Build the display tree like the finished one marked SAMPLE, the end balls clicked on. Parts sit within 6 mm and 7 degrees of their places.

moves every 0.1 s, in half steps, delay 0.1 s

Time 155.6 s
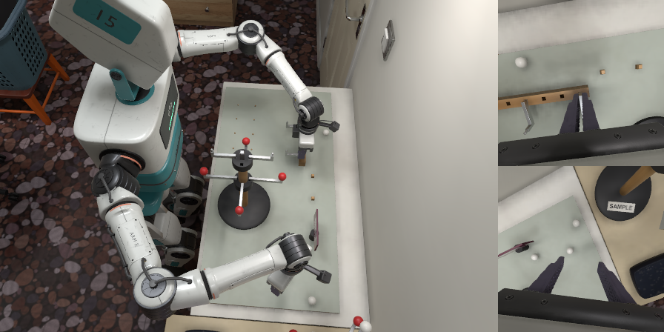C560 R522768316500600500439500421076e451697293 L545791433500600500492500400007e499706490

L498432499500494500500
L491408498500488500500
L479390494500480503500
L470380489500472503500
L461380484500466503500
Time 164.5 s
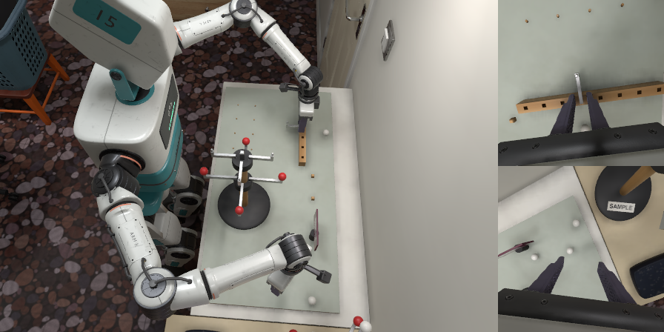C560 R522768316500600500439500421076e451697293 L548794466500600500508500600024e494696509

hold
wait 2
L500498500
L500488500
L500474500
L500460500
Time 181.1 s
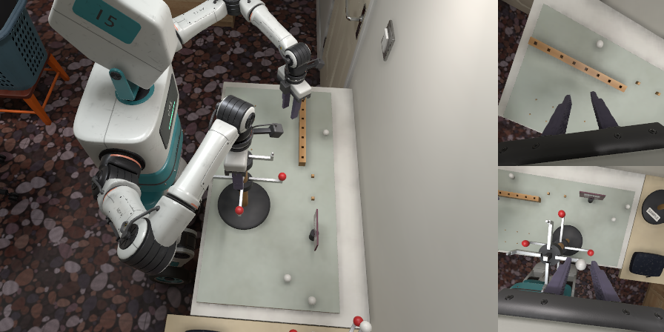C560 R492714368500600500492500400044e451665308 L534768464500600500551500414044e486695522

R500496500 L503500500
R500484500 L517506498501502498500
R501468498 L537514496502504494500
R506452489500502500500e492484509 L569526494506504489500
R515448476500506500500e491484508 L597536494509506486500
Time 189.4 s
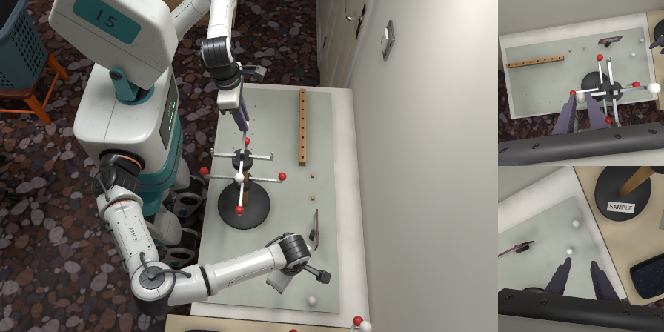C560 R522768316500600500439500421044e451691294 L495712410521598498492500400023e479656486

hold
hold
L502516504489500501500
L501532508476500501500
L500534510476500501500
L499532504485500503500
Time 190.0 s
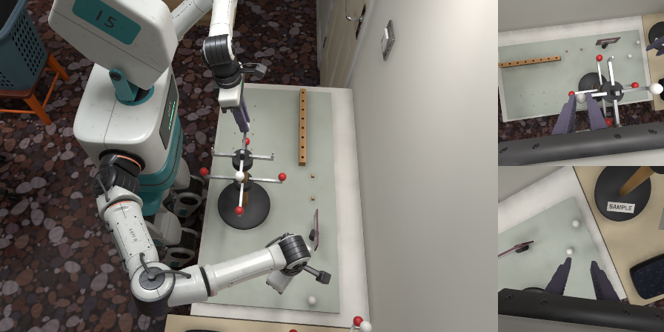C560 R522768316500600500439500421044e451691294 L495715411521597489493491401023e480659493

L498528496495502503500
L499522494
L498512493510502503500
L498498490519500502500
L499488486523500500500
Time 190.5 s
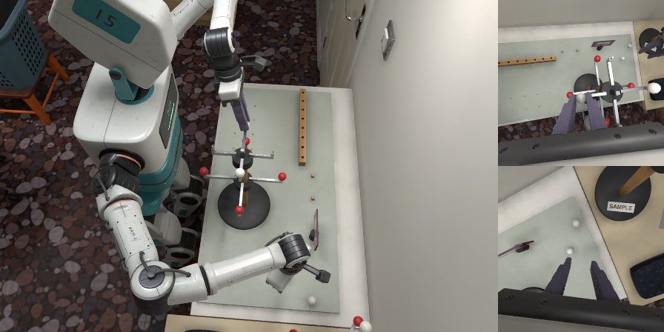C560 R522768317500600500439500421044e451691294 L495716412521597484493485401023e481661497

L499480486523502500500
L499480492514502499500
L500484497
L499490502500500500500
hold
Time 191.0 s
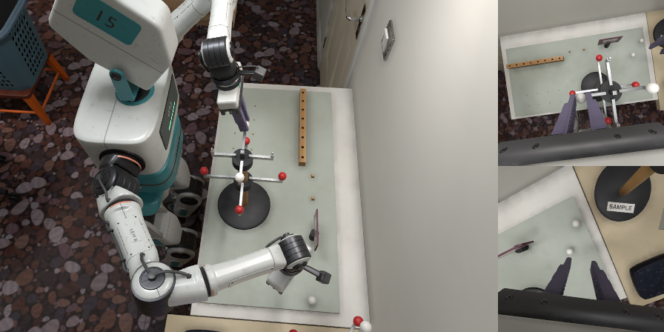C560 R522768316500600500439500421044e451691294 L495711409521598498492500400023e479656485

hold
hold
hold
L502506501
L500512500
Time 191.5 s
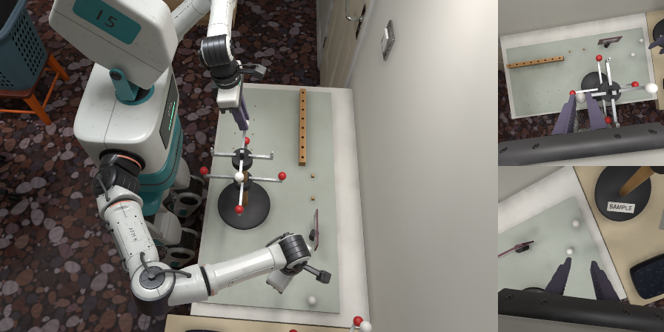C560 R522768316500600500439500421044e451691294 L495711410521598498492500400023e479656485

L500512500
L500508500
hold
L500504500
hold
hold
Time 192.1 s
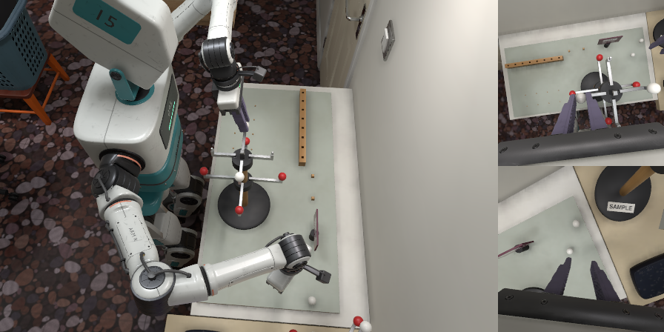C560 R522768316500600500439500421044e451691294 L495713409521598497492499400023e480657486

L500504500503500500513
hold
hold
hold
R500500503500502500500 L499498502500500500500
R504504511500510500500 L496484502e492490501
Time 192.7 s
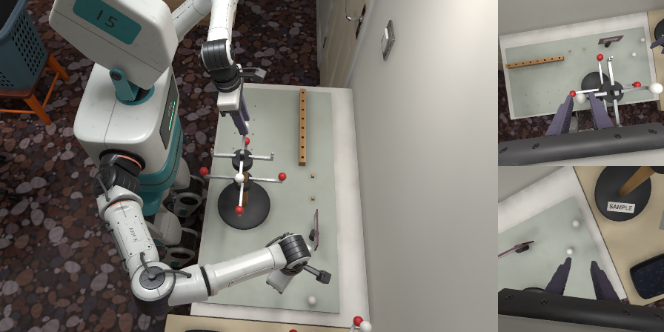C560 R522768316500600500439500421044e451691294 L495714409521598499492500400036e480657485

R511514522500522500500 L495468503e487484500
R518538532499542502500 L492448509e485482503
R524562537499554502500 L494436523500500503500e483484512
R517576529500548500500 L507444552501500506500e487494536
R507578516501536498500 L518464579499500507500e495508560
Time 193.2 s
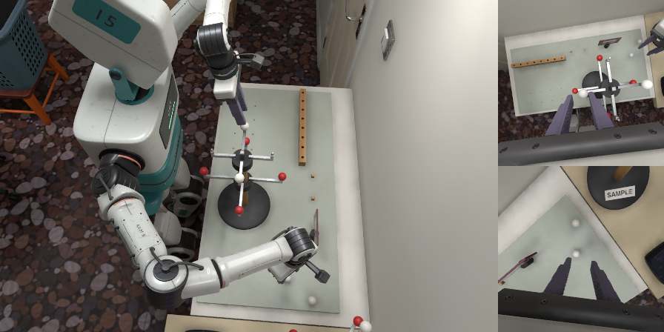C560 R526776323499600500418499442044e458692298 L493703412520598498492500400036e476653487

R503558505501520498500 L526494598501500508500e501522581
R502532501 L531524605501500508500
R500514500 L531552602502500510500
L525570593502500510500
R500500500 L520584580502500510500e501554572
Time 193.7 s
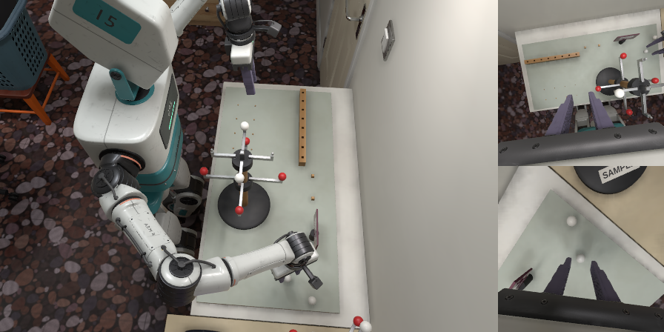C560 R527789325500600500410500457044e461696300 L501704438512599498492499400036e477661509

L516594569502500510500e498554563
L510604557502500510500e500556554
L506608543501500508500e500556544
L500600528502500507500
L496584517501500506500
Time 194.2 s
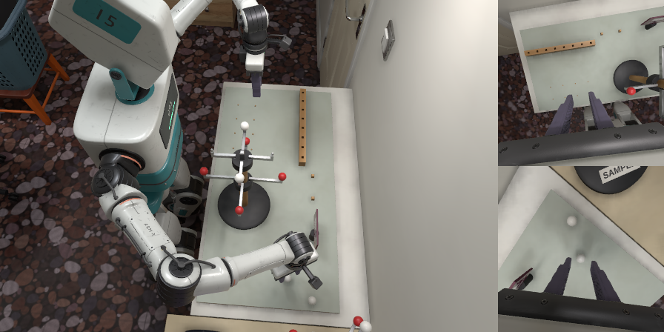C560 R527789325500600500410500457044e461696300 L505731456503600499492500400036e477677526

L495560509
L495536503500498503500
L497516500
hold
hold
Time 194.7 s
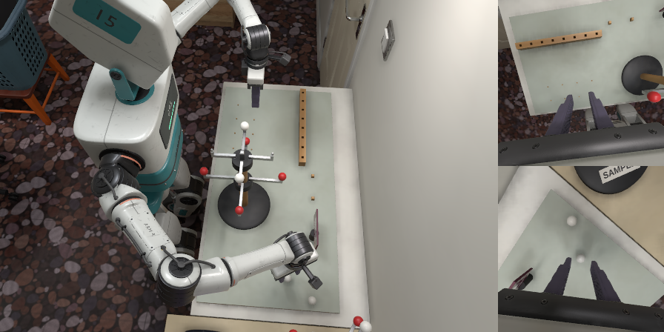C560 R527789325500600500410500457044e461696300 L504746458500600500493500400036e478684529

hold
R502518501e503514500
R502534501e504528498
R501540498e506530499
R501536498
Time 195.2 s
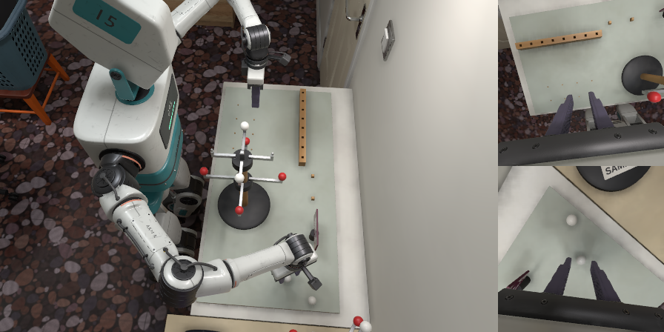C560 R527794325500600500410500457044e462699300 L504746458500600500493500400036e478684529

R500526500
R499516502
R500508500
R500502500
hold
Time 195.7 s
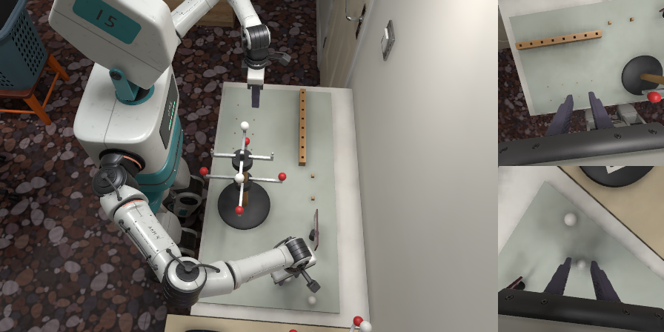C560 R528799325500600500410500457044e463703300 L504746458500600500493500400036e478684529

hold
R500500500500500500460
R500500500500500500460
R500500500500500500460
R500500500500500500462
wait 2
R500490500
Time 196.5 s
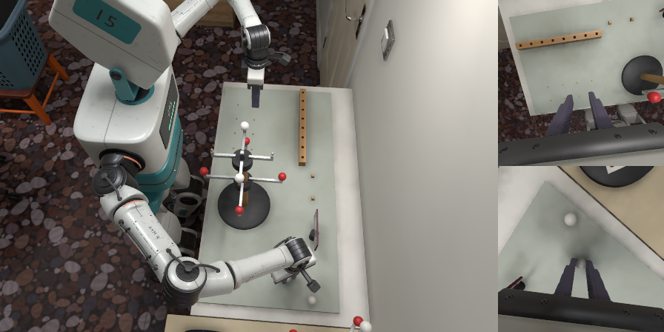C560 R528799325500600500410500457023e463703300 L504746458500600500493500400036e478684529

R500470500
R500440503500502500500
R499408504499504502500
R498384509499506502500
R496374515500508500500e484448500
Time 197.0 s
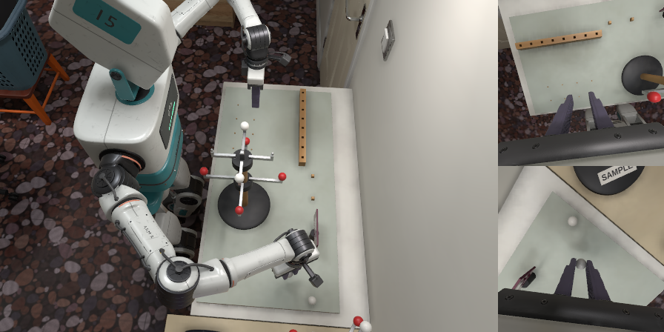C560 R527783326500600500409500459023e461698299 L504746458500600500493500400036e478684529

R495370522500510500500
R493370528499512502500
R492374535500514503500
R492376542502514501500e503446525
R488380550500514500500
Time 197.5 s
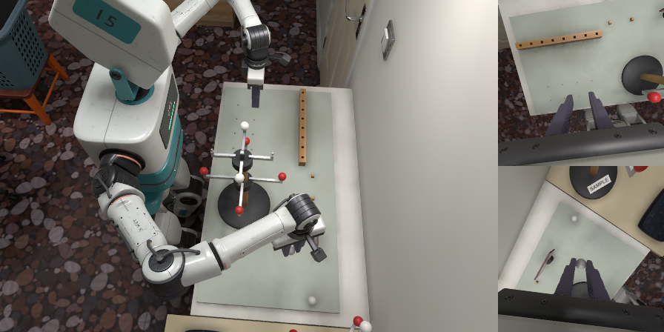C560 R526748333500600500405500469023e458684301 L504746458500600500493500400036e478684529

R488382557499516502500
R487386564499516502500
R483392571500518500500
R481398580500518500500e507442555
R481404587500518500500e508442566
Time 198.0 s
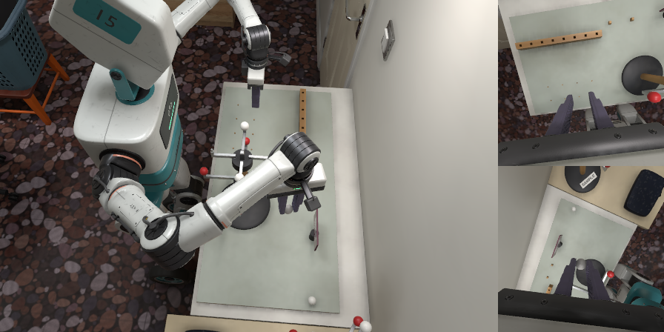C560 R522716351500600499401500485023e460669311 L504746458500600500493500400036e478684529

R479414596500518500500e510448570
R477426605500518500500e509454574
R476446606502518501500e508462573
R478470600502518501500
R483500579501514498500
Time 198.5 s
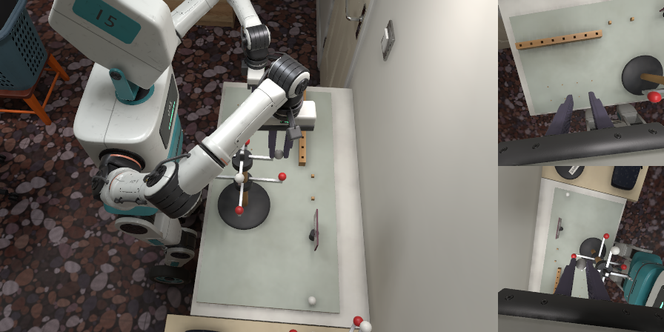C560 R516696379499600499400499502023e463655331 L504746458500600500493500400036e478684529

R489530545501508498500
R495538516
R500528503
R502512501
R500504500
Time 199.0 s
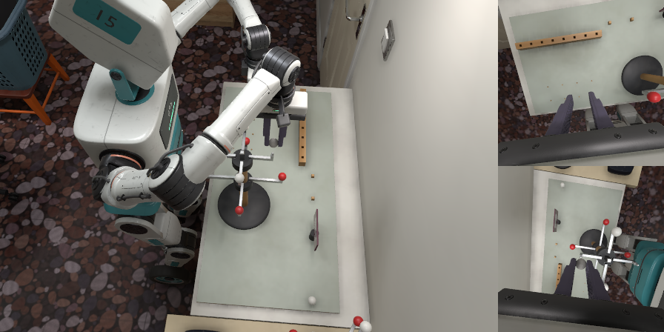C560 R514702388500600500400500508023e464655335 L504746458500600500493500400036e478684529

hold
hold
R501520498
R501538498
R501538498
R501530498
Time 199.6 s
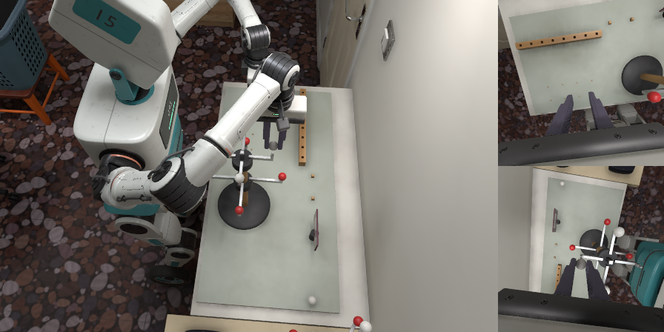C560 R514706387500600499400500508023e465656334 L504746458500600500493500400036e478684529

R500522500e499502494
R500516500e497498497
R500512500
R500510500
R500506500
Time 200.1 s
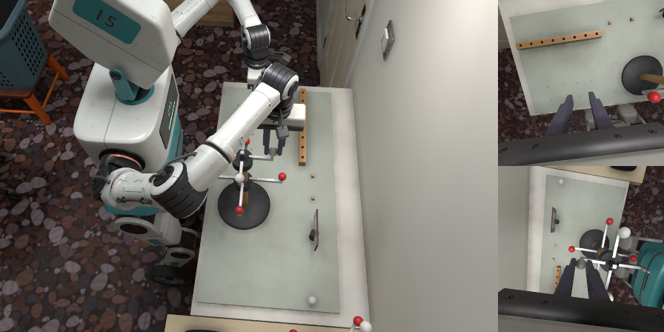C560 R514712387500600500400500508023e465657332 L504746458500600500493500400036e478684529

hold
hold
R504518498500500513500
R510532498501500524500
R510534500501500524500
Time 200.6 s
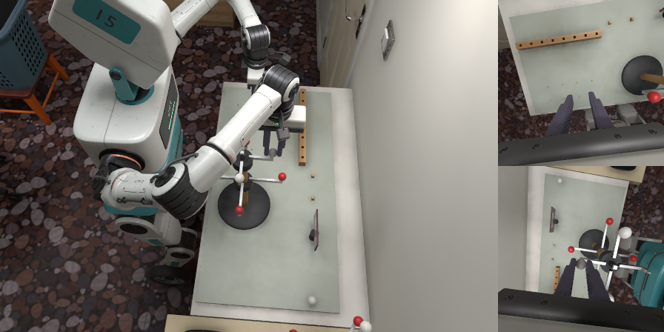C560 R514714387497600500400497508023e467659333 L503746458500600500493500400036e478684529

R503534500501500518500
R496530499
R493526499
R493514499498498496500
R490502500497498487500
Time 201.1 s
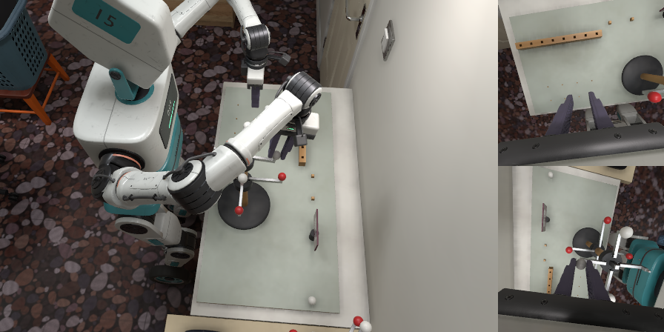C560 R516716387485599502402485508023e472662336 L504746458500600500493500400036e478684529

R486490499498500480500
R486480501499500479500
R492480501499500486500
R497482500
hold
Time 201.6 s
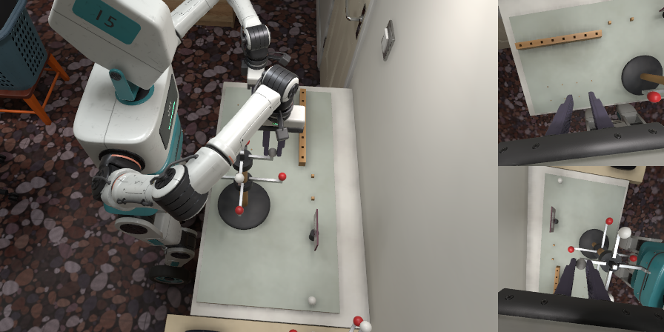C560 R513712387500600500400500508023e465658331 L504746458500600500493500400036e478684529

hold
hold
R500506500
R500512500
R500512500
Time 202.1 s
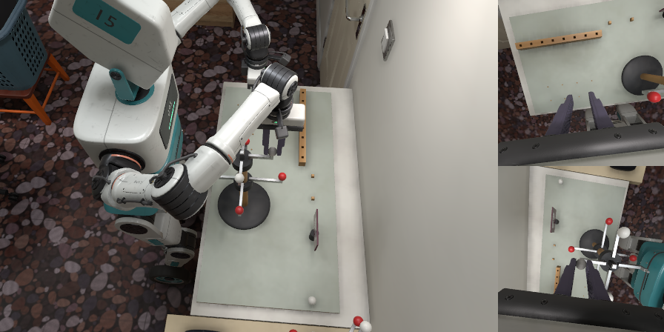C560 R514712387500600499400500508023e465658332 L504746458500600500493500400036e478684529

R500508500
R500504500
R500502500
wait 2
R500502500500500500521
hold
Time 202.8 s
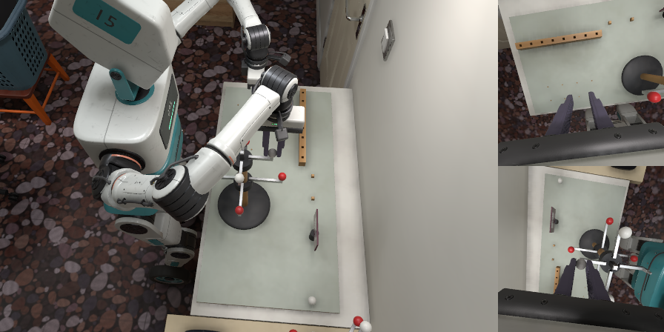C560 R514713387500600500400500508023e466658331 L504746458500600500493500400036e478684529

hold
hold
hold
hold
R500490500
R500474500
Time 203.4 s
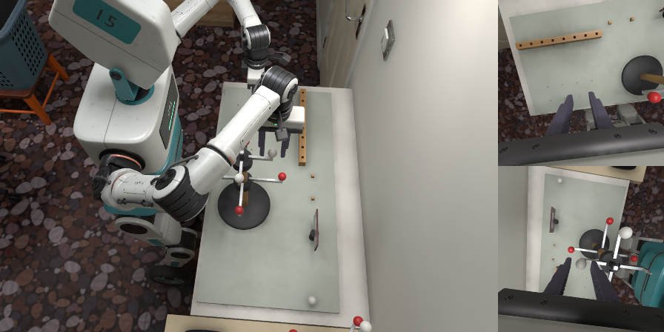C560 R514714387500600500400500508044e466658331 L504746458500600500493500400036e478684529

R499454494e490482512
R499436482497500500500
R500436456
R502454422496500499500
R509482394494500501500
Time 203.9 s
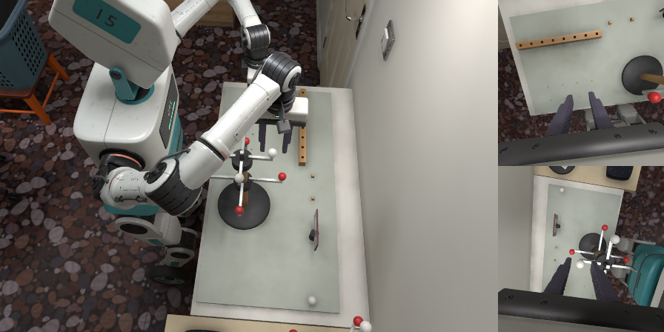C560 R513699380500600498400500508044e463655332 L504746459500600500493500400036e478684529

R519514384493500502500e476506457
R529540387492500501500e479510460
R535556397492500501500e493524458
R540572406492500501500e505534463
R545582413493500499500e511538468
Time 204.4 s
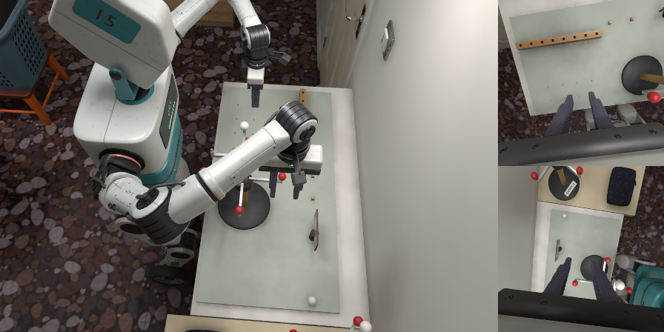C560 R520708350499600492400499508044e458659320 L504746458500600500493500400036e478684529

R544588423493500499500
R544592430493500499500
R544596436493500499500
R545600441493500499500
R544604446
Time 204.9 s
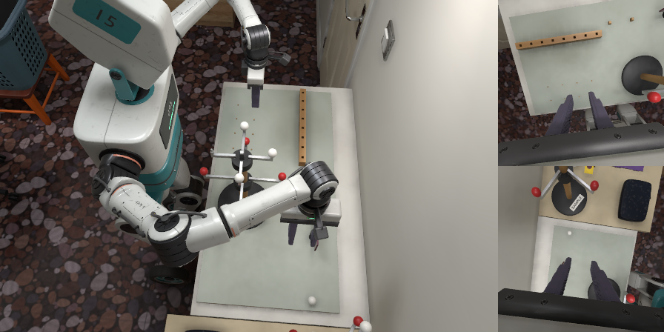C560 R532733330498599486400499508044e463670313 L504746458500600500493500400036e478684529

R540606450496500499500
R536608455494500498500
R536610459494500498500
R530614463496500499500
R522616466496500499500
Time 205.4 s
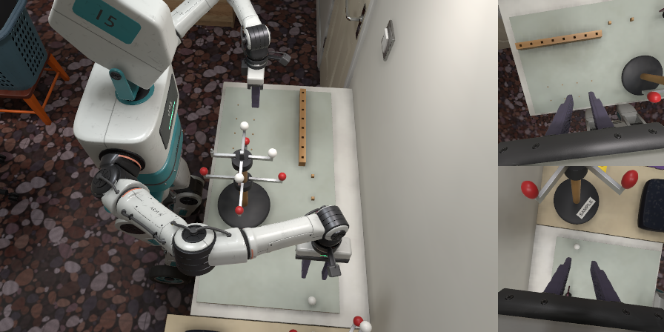C560 R543764317498598481400499508044e471685312 L504746458500600500493500400036e478684529

R515608471
R509590476
R504566485498500499500
R501538493
R500518497
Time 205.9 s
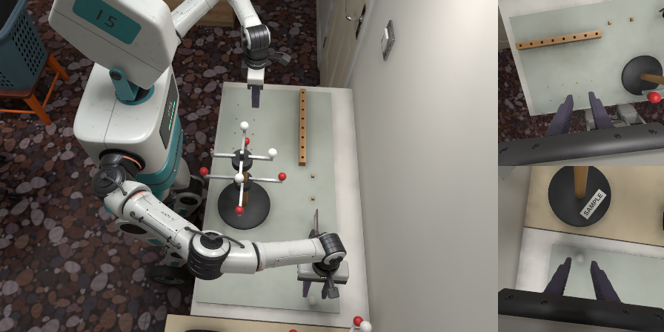C560 R545788310498598479400499508044e476699314 L504746458500600500493500400036e478684529

hold
hold
hold
hold
R503516497
R502534494
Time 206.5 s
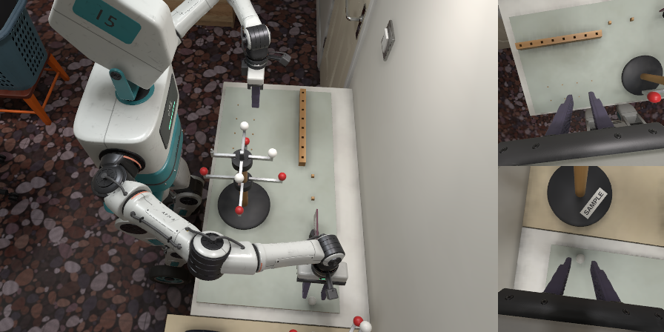C560 R545790310498598479400500508044e476700314 L504746458500600500493500400036e478684529

R499540494
R501534493
R499524494
R500516497
hold
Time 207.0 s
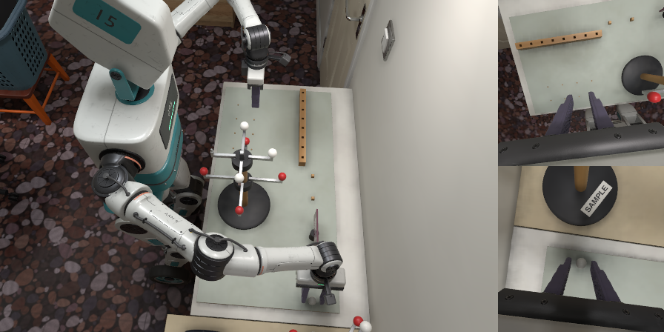C560 R545799308498598479400500508044e477705315 L504746458500600500493500400036e478684529

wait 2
R500500500500500500460
R500500500500500500460
R500500500500500500460
hold
R500500500500500500464
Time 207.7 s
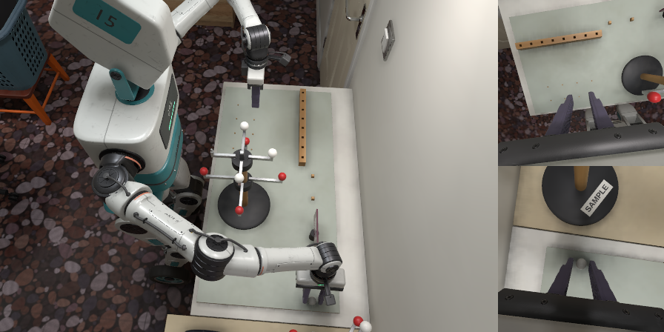C560 R545799308498598479400500508026e477706315 L504746458500600500493500400036e478684529

hold
R500490500
R500474500500502500500
R497446503500508500500
R494416511500520500500
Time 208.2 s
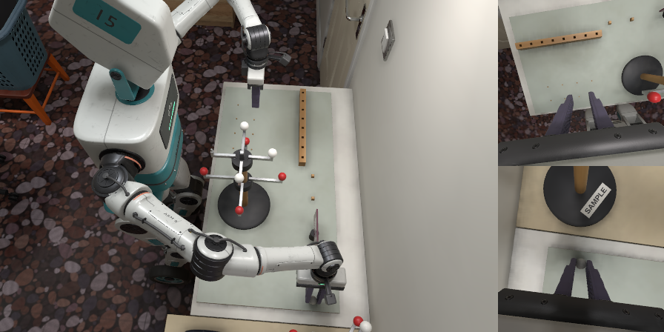C560 R545795308498598479400500510023e477704314 L504746458500600500493500400036e478684529

R491396524500530500500
R485388534502538501500
R479388545500544503500e496440517
R474394554499546502500
R472400560499548502500
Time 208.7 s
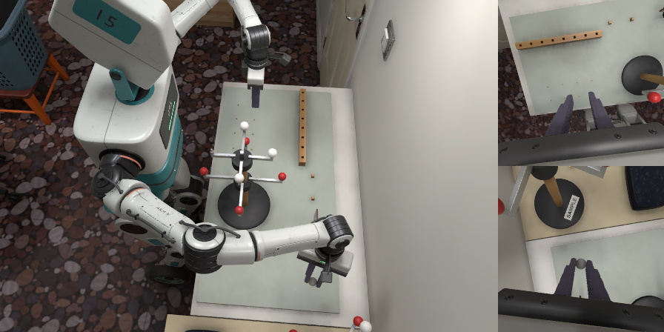C560 R542766317492598481409500542023e475690315 L504746458500600500493500400036e478684529

R470404563502552501500
R466410568502554501500
R462414569500556500500
R461418571499556502500
R458422571502556501500
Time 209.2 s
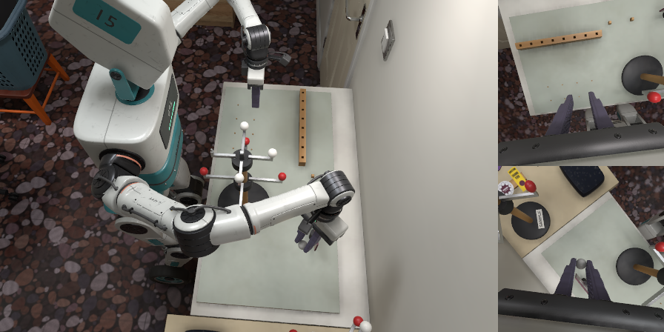C560 R532740335484598487441501581023e472677319 L504746458500600500493500400036e478684529

R454424573502558501500e482454516
R452426572502560501500e479452516
R449430572502560501500
R447434572500560500500
R445436571499560502500
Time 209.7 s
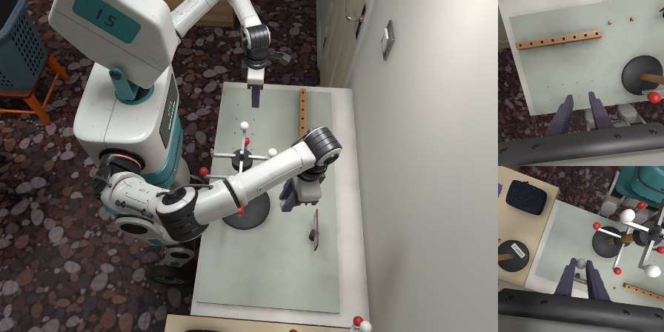C560 R519720356480598499493500600023e467665323 L504746458500600500493500400036e478684529

R442436569502560501500
R437440568502560501500
R434442565502562501500e449456505
R430446564502562501500e442454507
R425448560502560501500e439460502
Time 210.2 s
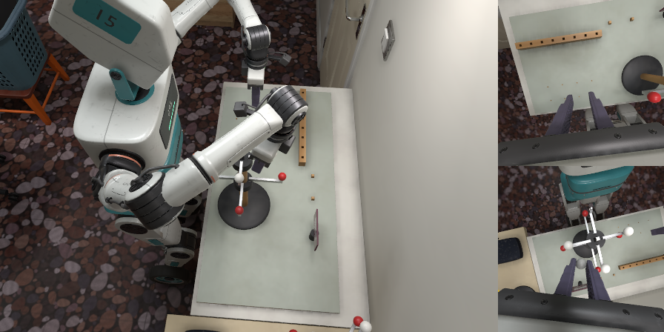C560 R502703375483598510549500587023e455653325 L504746458500600500493500400036e478684529

R421454557502560501500e448478488
R416462553502562501500e459494474
R415478542500560503500e467504468
R418498531500554503500e475512461
R437520521502542501500e489522460
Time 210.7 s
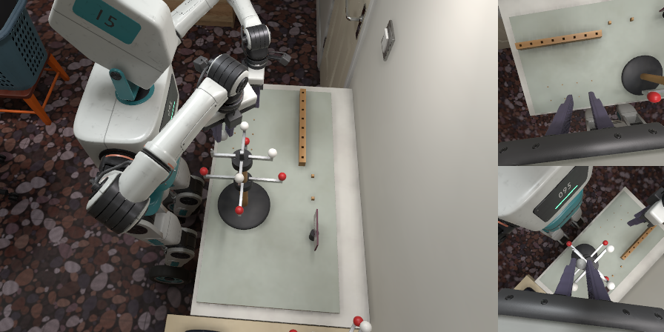C560 R479694389491598518588500547023e441648321 L504746458500600500493500400036e478684529

R465540508500526500500e502526466
R489542501502514501500e512524476
R499526502e514518486
R500512500500500500500e512510494
hold
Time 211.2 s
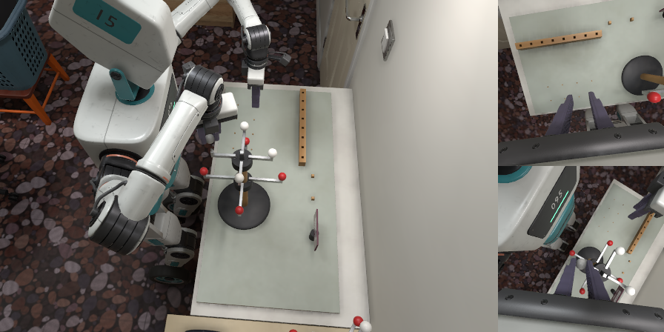C560 R472701391494598520595500530023e441653313 L504746458500600500493500400036e478684529

hold
hold
R500520500
R497538500
R498538499
R501530498
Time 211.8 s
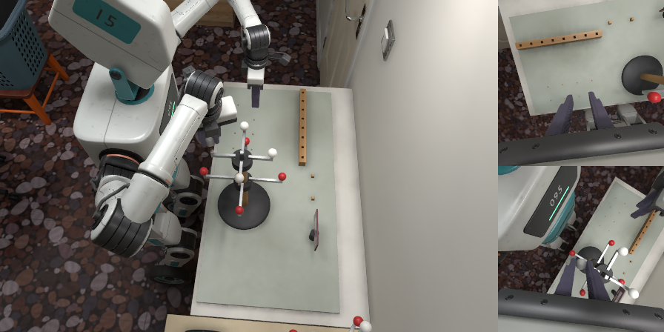C560 R472706391494598520595500531023e442655312 L504746458500600500493500400036e478684529

R502522501
R500516500
R500512500
R500510500
R500506500
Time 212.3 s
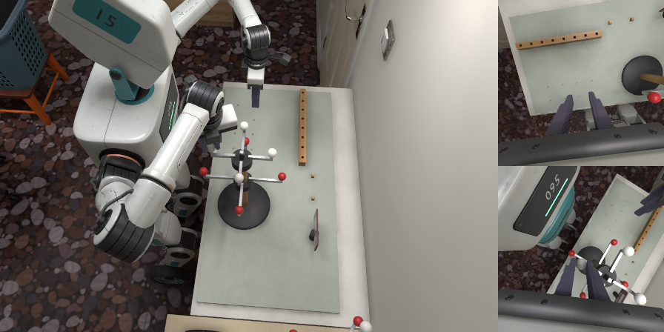C560 R472712391494598520595499530023e443656311 L504746458500600500493500400036e478684529

hold
hold
R494518501499500489500
R492532501498500477500
R493532499498500477500
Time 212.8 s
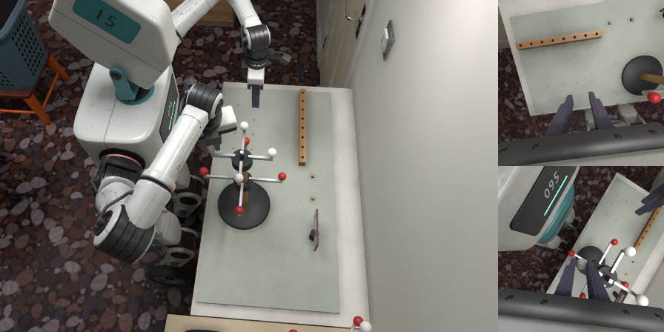C560 R472714391497598520595497531023e442657310 L504746458500600500493500400036e478684529

R497534497498500483500
hold
hold
R509514495495500509500
R512502494496500517500
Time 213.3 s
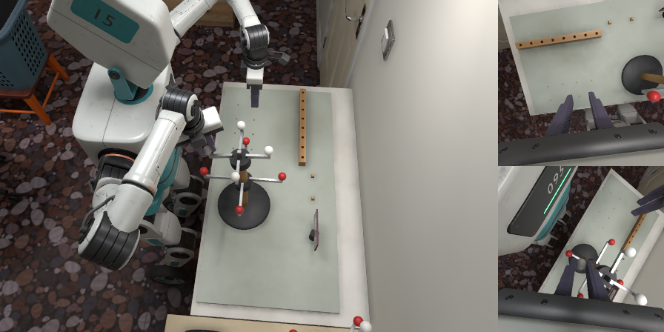C560 R469716392510597520594484530023e438657307 L503746458500600500493500400036e478684529

R515490497498500522500
R514482496500500523500
R508482499
R503484500
R497490500500500500500
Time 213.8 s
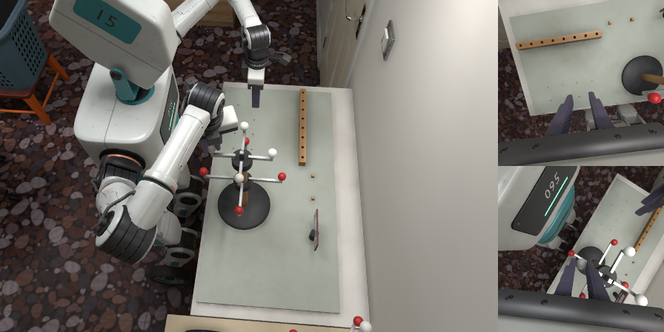C560 R473712391494598520595500531023e444657311 L504746458500600500493500400036e478684529

hold
hold
R501508498
R500514500
R500514500
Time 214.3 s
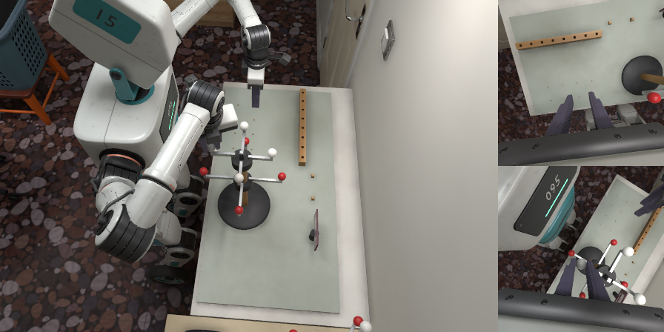C560 R472712391494598520595500531023e444657311 L504746458500600500493500400036e478684529

R500510500
hold
hold
hold
R501502498499500502513
hold
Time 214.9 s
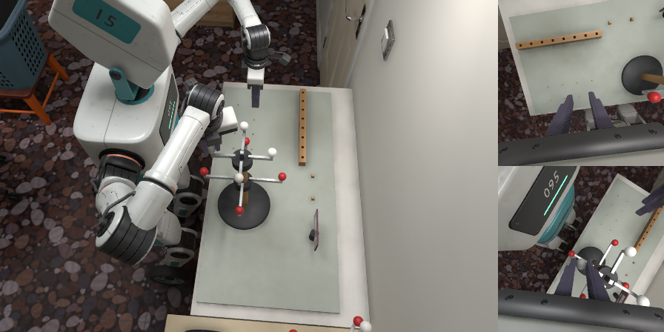C560 R472714391494598520595499531023e444657310 L504746458500600500493500400036e478684529

hold
R500504500
hold
hold
hold
hold
